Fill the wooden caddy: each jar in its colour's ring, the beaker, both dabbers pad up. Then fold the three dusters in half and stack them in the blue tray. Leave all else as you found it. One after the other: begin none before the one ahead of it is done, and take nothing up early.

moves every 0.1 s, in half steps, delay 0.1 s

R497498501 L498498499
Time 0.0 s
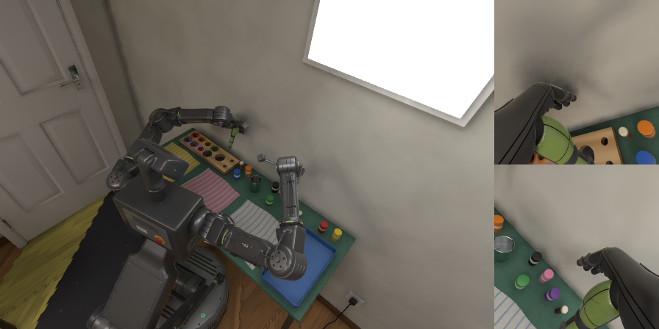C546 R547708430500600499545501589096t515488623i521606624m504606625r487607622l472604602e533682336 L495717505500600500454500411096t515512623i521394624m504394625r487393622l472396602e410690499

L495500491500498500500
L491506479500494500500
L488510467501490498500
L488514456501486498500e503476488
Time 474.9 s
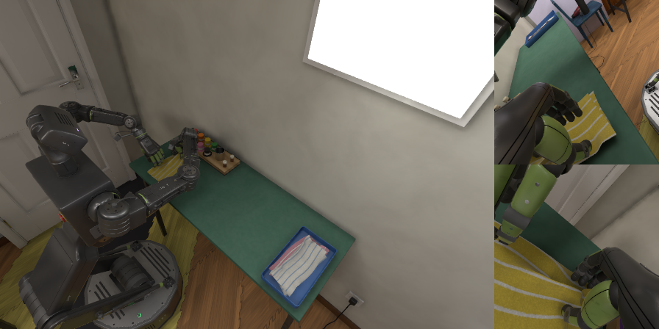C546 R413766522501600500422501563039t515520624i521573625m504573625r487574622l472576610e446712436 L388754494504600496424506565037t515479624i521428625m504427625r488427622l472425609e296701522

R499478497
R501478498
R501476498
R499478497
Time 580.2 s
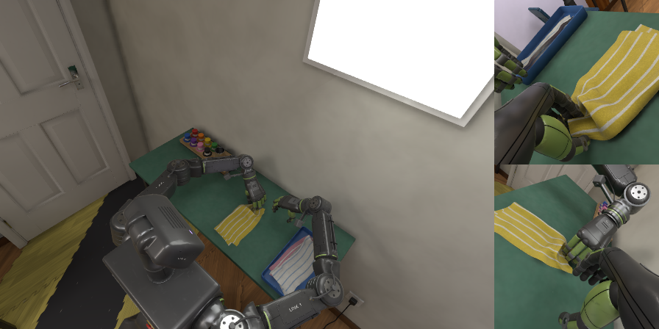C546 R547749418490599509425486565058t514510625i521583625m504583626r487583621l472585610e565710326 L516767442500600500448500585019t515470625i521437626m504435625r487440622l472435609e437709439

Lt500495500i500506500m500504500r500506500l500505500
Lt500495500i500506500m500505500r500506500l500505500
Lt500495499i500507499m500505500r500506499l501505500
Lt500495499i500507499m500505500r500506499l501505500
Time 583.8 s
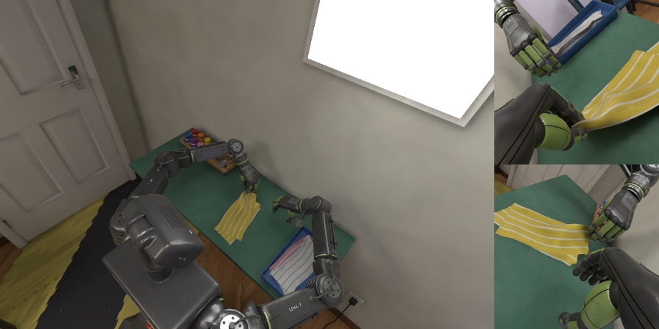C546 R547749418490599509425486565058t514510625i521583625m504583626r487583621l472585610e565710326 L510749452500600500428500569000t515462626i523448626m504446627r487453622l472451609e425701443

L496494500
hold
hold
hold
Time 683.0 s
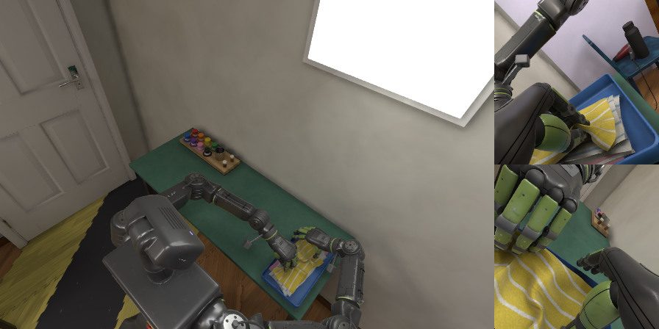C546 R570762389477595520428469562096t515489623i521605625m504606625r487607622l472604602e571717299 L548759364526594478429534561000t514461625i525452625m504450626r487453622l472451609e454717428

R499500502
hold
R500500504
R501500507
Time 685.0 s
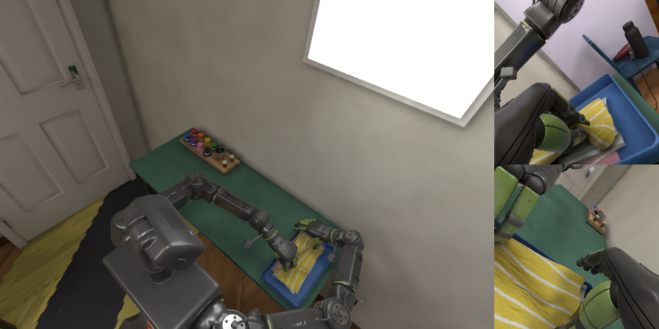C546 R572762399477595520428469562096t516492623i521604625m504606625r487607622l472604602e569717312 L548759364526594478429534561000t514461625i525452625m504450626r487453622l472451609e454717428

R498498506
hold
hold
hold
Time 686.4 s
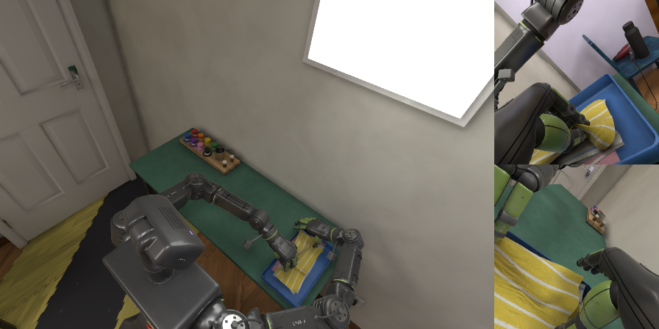C546 R572762400477595520428469562096t515493624i521604625m504606625r487607622l472604602e568717313 L548759364526594478429534561000t514461625i525452625m504450626r487453622l472451609e454717428

hold
hold
Rt498500500
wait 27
Rt499500500
hold
hold
Rt498500499
hold
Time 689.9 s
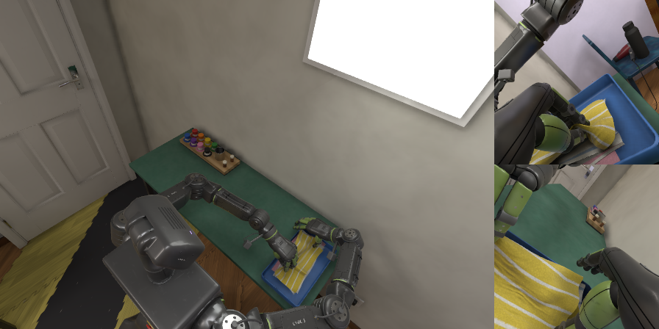C546 R572762400477595520428470562096t516493624i521604625m504606625r487607622l472604602e568717313 L548759364526594478429534561000t514461625i525452625m504450626r487453622l472451609e454717428

hold
hold
Rt499501501
hold
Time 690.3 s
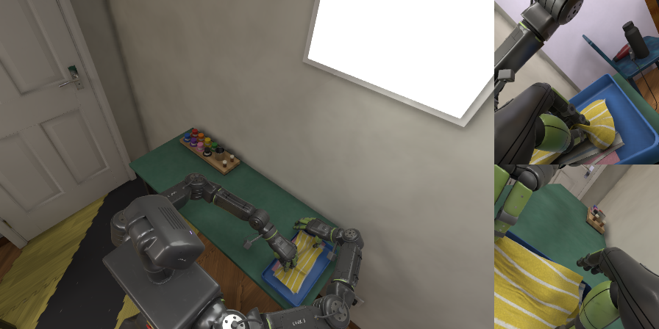C546 R572762400477595520428469562096t516492623i521604625m504606625r487607622l472604602e568717313 L548759364526594478429534561000t514461625i525452625m504450626r487453622l472451609e454717428

hold
Rt498500500
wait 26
Rt499500499
hold
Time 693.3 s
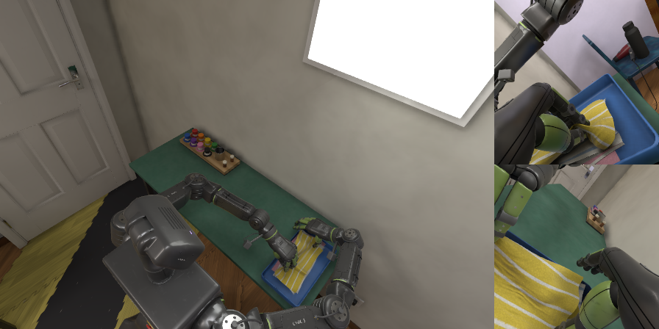C546 R572762400477595520428469562096t516493624i521604625m504606625r487607622l472604602e568717313 L548759364526594478429534561000t514461625i525452625m504450626r487453622l472451609e454717428

hold
hold
Rt499501501
R496500498
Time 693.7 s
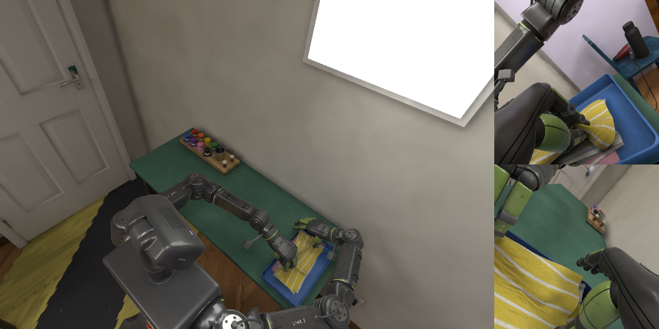C546 R572762400477595520428469562096t516492623i521604625m504606625r487607622l472604602e568717313 L548759364526594478429534561000t514461625i525452625m504450626r487453622l472451609e454717428

R497500497 L496498498
R498500495t499500500
R499500493 L495498496
R499500491t499499499 L496498494
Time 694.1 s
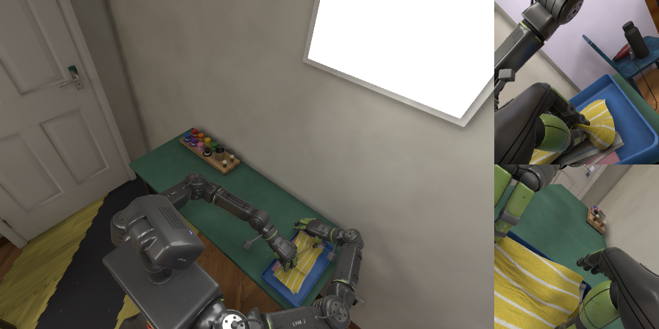C546 R572762400477595520428470562096t515494624i521604625m504606625r487607622l472604602e568717312 L548759364526594478429534561000t514461625i525452625m504450626r487453622l472451609e454717428

R500500489 L494496493
R500500489 L494496493
R500500489t500498500 L496498494e502492501
R501498487 L496498494
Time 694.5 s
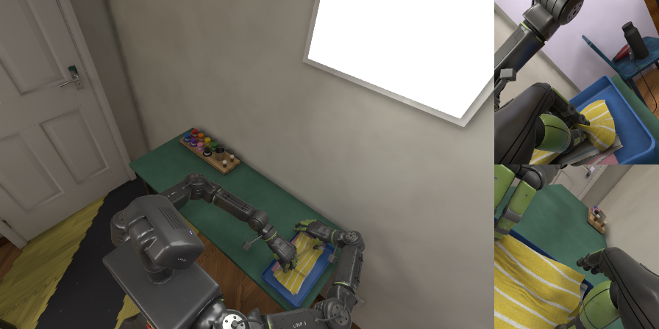C546 R573762398477595520428469562096t515495623i521605625m504606625r487607622l472604602e569717310 L548759363526594478429534561000t514461625i525452625m504450626r487453622l472451609e455716428

R501498487 L494498493
R501500487 L494498493
R500500489t500498499 L495498496
R500500489t500497499 L495498496
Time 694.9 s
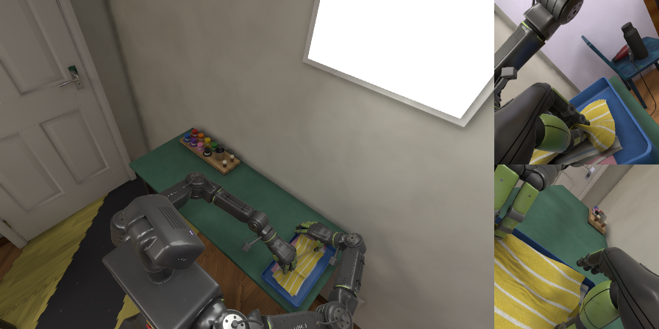C546 R573762395477595520428469562096t516495624i521604625m504606625r487607622l472604602e569717308 L547759362526594478429534561000t514461625i525452625m504450626r487453622l472451609e455716428

R500500489 L494498493
R500500489
L495496496
R500500496
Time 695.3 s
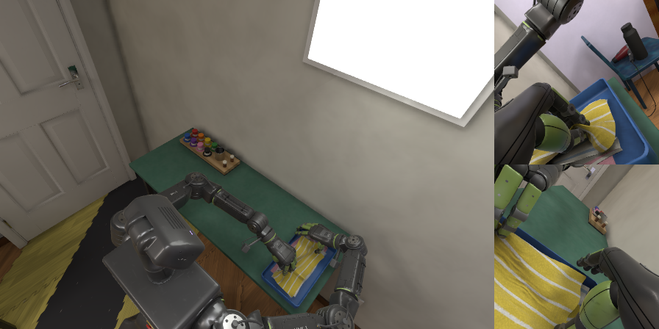C546 R574762393477595520428469562096t516494623i521604625m504606625r487607622l472604602e570717306 L547759361526594478429534561000t514461625i525452625m504450626r487453622l472451609e455716428

R500500496 L496498498
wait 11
Rt498498500
hold
hold
hold
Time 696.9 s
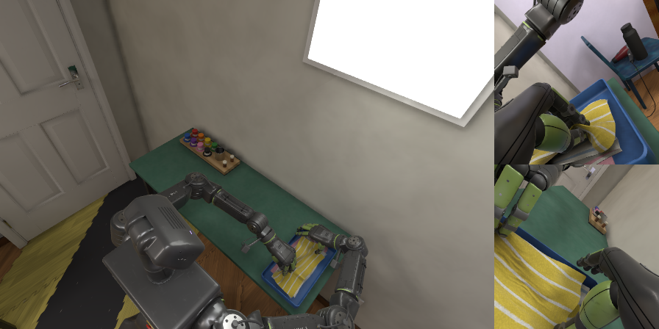C546 R574762393477595520428469562096t516495624i521604625m504606625r487607622l472604602e570717306 L547759361526594478429534561000t514461625i525452625m504450626r487453622l472451609e455716428

Rt498497499
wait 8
Rt498498499
hold
hold
hold
hold
hold
hold
R498494499
R498490499
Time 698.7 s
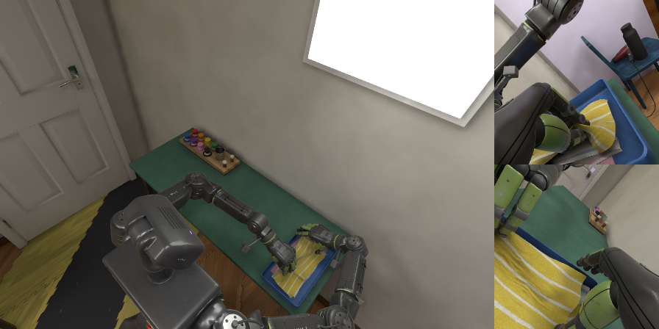C546 R574762393477595520428469562096t516494623i521604625m504606625r487607622l472604602e570717306 L547759361526594478429534561000t514461625i525452625m504450626r487453622l472451609e455716428

R497482501
R496476500t500498500
R496470498t500496501
R498468499501498498500t501495501
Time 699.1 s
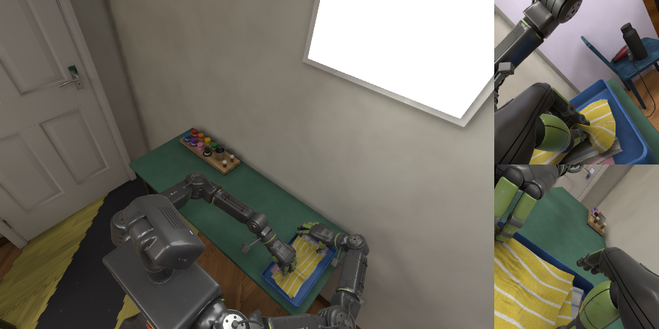C546 R574757393477595520428469562096t514490623i521604625m504606625r487607622l472604602e570716305 L547759360526594478429534561000t514461625i525452625m504450626r487453622l472451609e455716428

R502470501498494495500
R504474502496490494500
R506478502497490492500
R504482502497490492500
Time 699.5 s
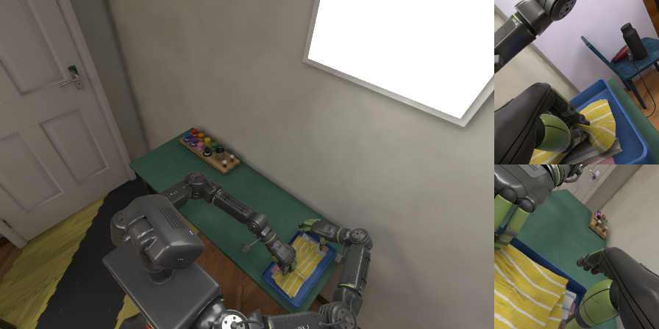C546 R575753393480596517423473558096t515488623i521604625m504606625r487607622l472604602e571712308 L547759361526594478429534561000t514461625i525452625m504450626r487453622l472451609e455716428

R504484500495488491500
R504486500495488491500
R504486502497492492500
R502488501498494495500
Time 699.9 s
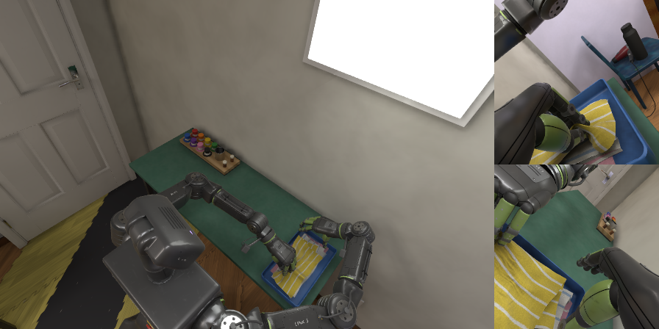C546 R577750393485598513417480552096t515488623i521604625m504606625r487607622l472604602e570709313 L547759361526594478429534561000t514461625i525452625m504450626r487453622l472451609e455716428

R502490501498494495500
R500492500500494496500
hold
hold
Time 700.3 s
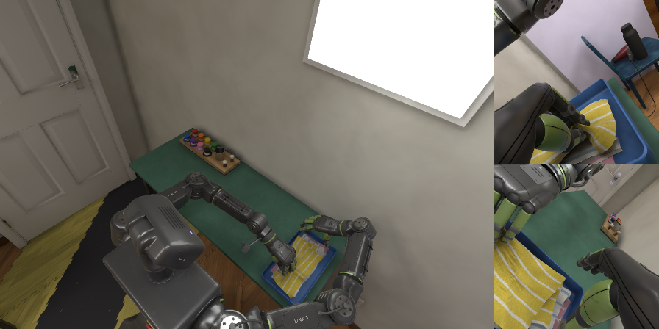C546 R578749393486598512415482549096t515488623i521604625m504606625r487607622l472604602e570708314 L547759361526594478429534561000t514461625i525452625m504450626r487453622l472451609e455716428

R497496501498500499500
hold
hold
R496498498
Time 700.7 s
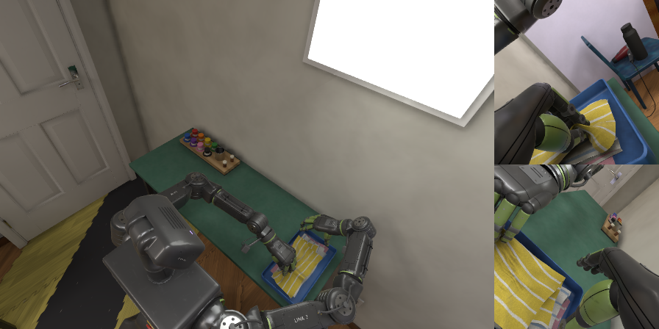C546 R578749393486598511415483550096t515488623i521604625m504606625r487607622l472604602e570707315 L547759361526594478429534561000t514461625i525452625m504450626r487453622l472451609e455716428

Ri499501499m500493500r500498500
Ri497501499m500467494r500479500l501492504
Ri496502499m501444473r501451488l503463506
Ri496503498m502449457r502439458l507439486
Rm501473461r502459449l506447460
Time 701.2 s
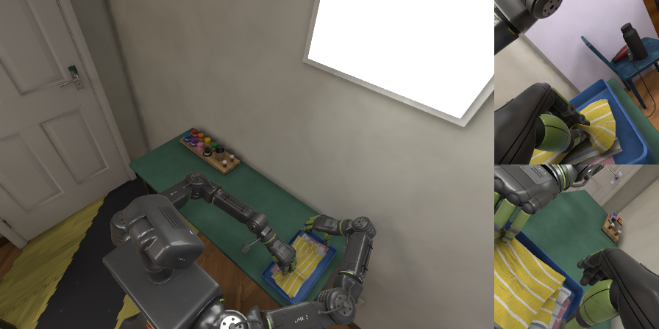C546 R578749393486598511415483550072t516488623i517603625m505547591r489546595l476551600e570707315 L547759361526594478429534561000t514461625i525452625m504450626r487453622l472451609e455716428

Ri498502499m501492479r502484462l505474456
Rm501498493r501498486
Rm500499494
Rm500500495r500500498
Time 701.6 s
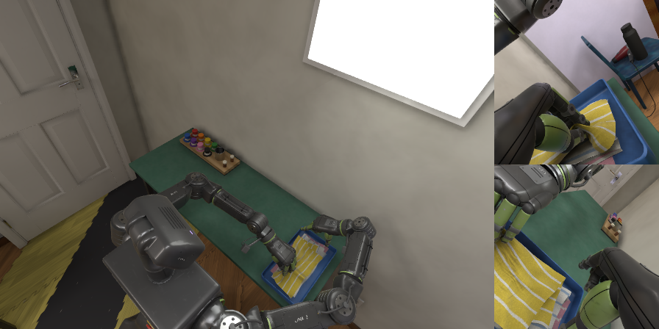C546 R578749393486598511415483550070t515488623i515603625m506543576r490540570l479539564e570707315 L547759361526594478429534561000t514461625i525452625m504450626r487453622l472451609e455716428

Rr500500498l500500498
Rr500500498
Rt500502501i500499501r500500497l500500497
R498498499t500518502i500488501
R498500499501496498500t500517502
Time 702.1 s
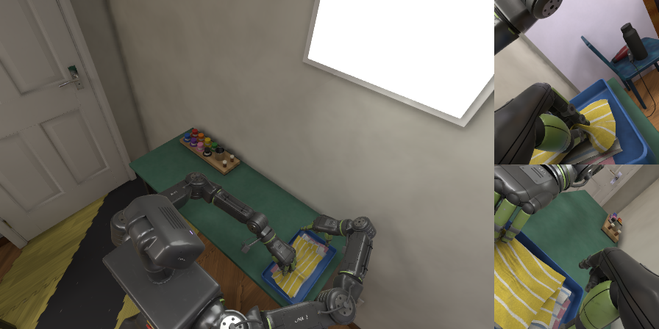C546 R578749393486598511415483550069t515489623i515602625m506544574r490540567l479539561e570707315 L547759361526594478429534561000t514461625i525452625m504450626r487453622l472451609e455716428

R498500499499494497500t500513500i500488500
R498498499497492497500t500508499i500489500
R498498499499492497500t500510500i500489500
R498500499499492497500t500513500i500488500
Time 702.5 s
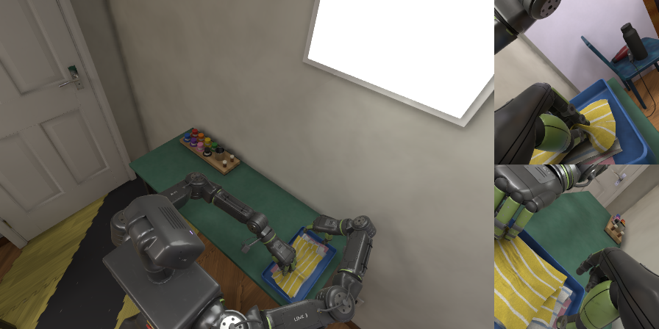C546 R578749393488599510412485545042t515508624i515585626m506544574r490540566l479539560e569707317 L547759361526594478429534561000t514461625i525452625m504450626r487453622l472451609e455716428

R498500499497492497500t500502500i500497500
R497500501497492497500t500510499i500490499m500500499r500501499l500501499
R500500500499492497500t500502500i500495500m500500501r500501500
R500500500499492497500t500503500m500500501
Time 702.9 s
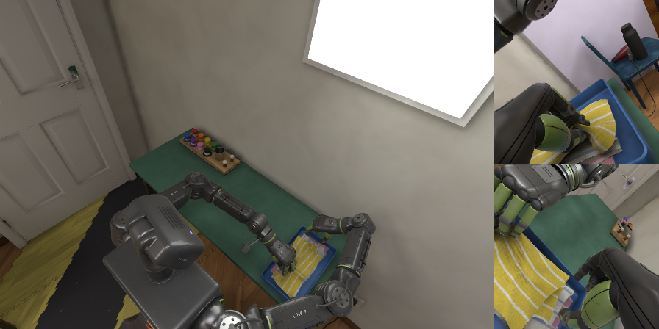C546 R579750393489599507409487540026t515518624i515574625m506544574r490540566l479539559e568706321 L547759361526594478429534561000t514461625i525452625m504450626r487453622l472451609e455716428

R498500499497490497500t500504499i500495499m500500501
R498500499497492497500t501518496i502481495m500500497r500500498l500500498
R498500499497492497500t500501500i500499500m500500499r500499500l500500501
R499500497497492497500i499507501
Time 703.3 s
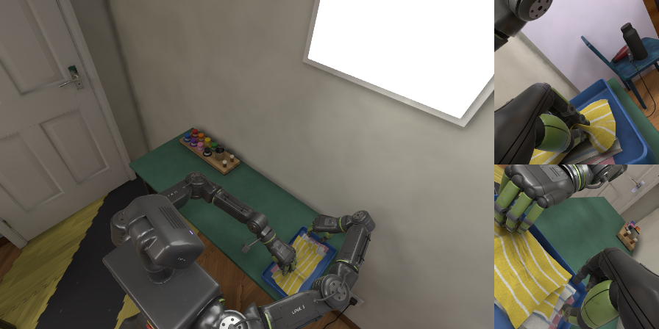C546 R579750393490599505407489535009t516529622i516562623m506543573r490541565l478540558e567705325 L547759361526594478429534561000t514461625i525452625m504450626r487453622l472451609e455716428

R499500497499492497500t499491502m500500502l500500501
R498498499499492497500i499505501
R498498499497492497500
R496498498499492497500
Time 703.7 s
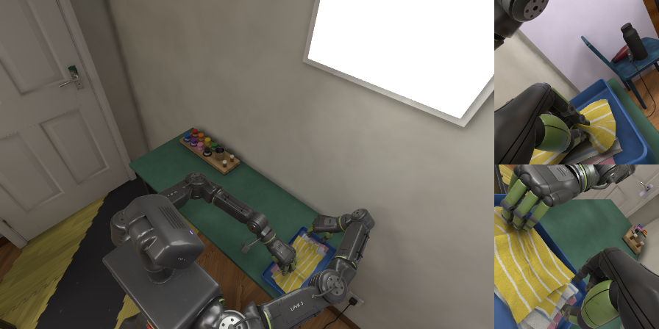C546 R580751393492600503405491529023t515521624i515573625m506543574r490540566l478539559e565704328 L547759361526594478429534561000t514461625i525452625m504450626r487453622l472451609e455716428

R496500500499494497500
R498500499
R498498499498498499500
R496498498
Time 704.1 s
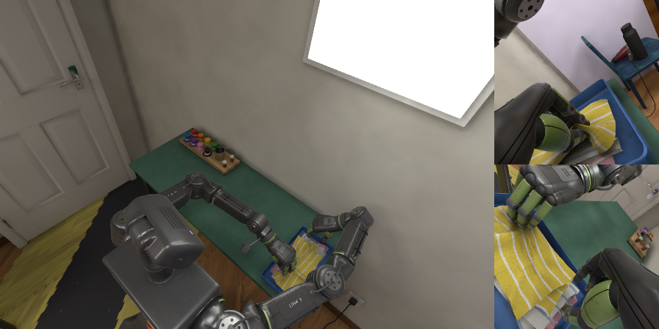C546 R580751393493600502404493526023t515520624i515574626m506543574r490540566l478539559e564703330 L547759361526594478429534561000t514461625i525452625m504450626r487453622l472451609e455716428

hold
hold
Rt500501500i500499500
R494500498500498500500
R493502497501494498500
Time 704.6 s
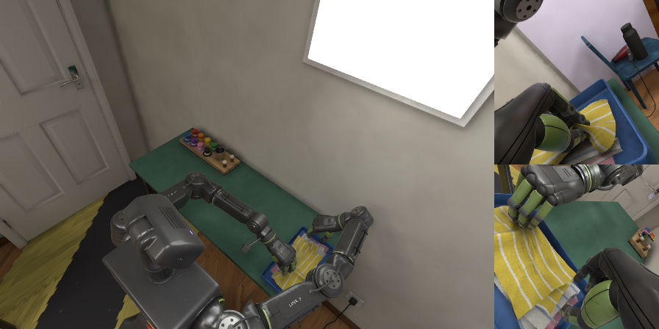C546 R580751393493600502403493525023t515521624i515573626m506543574r490540566l478539559e564703330 L547759361526594478429534561000t514461625i525452625m504450626r487453622l472451609e455716428

R491504496501492498500
R491506496500492500500
R489508495500490500500
R489510495500488500500
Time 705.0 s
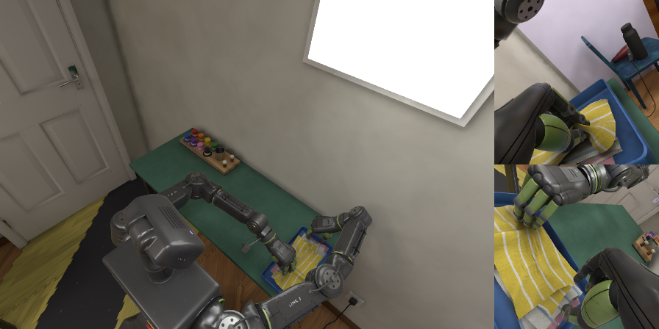C546 R579753392493600502402493519022t515521624i515573626m506543574r490540566l478539559e564704331 L547759361526594478429534561000t514461625i525452625m504450626r487453622l472451609e455716428

R490510493500488500500
R490510493500488500500
R489514495500488500500
R489518495500488500500
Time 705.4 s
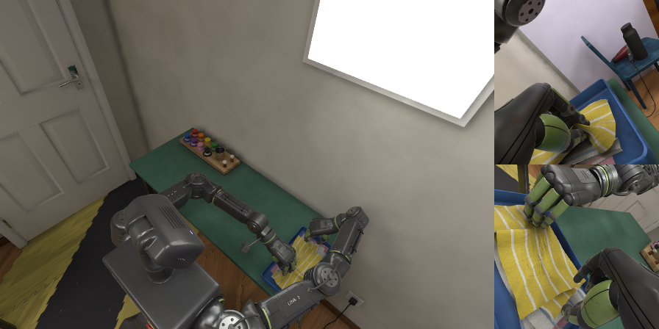C546 R577756391493600501401493510022t515521624i515573626m506543574r490540566l478539559e562705333 L547759361526594478429534561000t514461625i525452625m504450626r487453622l472451609e455716428

R491522496
R494524498499498497500
R496520498
R496516498500500500500
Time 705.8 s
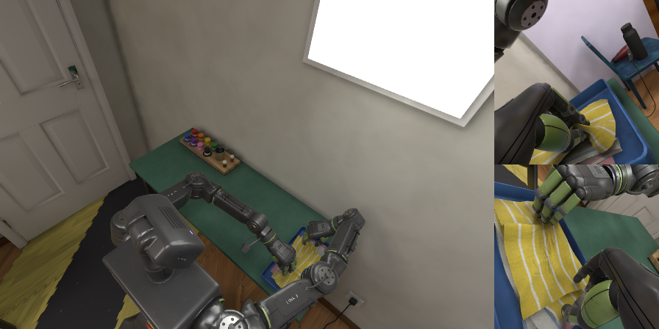C546 R576761391493600501400493505022t515521624i515573626m506543574r490540566l478539559e561708334 L547759361526594478429534561000t514461625i525452625m504450626r487453622l472451609e455716428

R496510498
R496506498
R496502498
hold
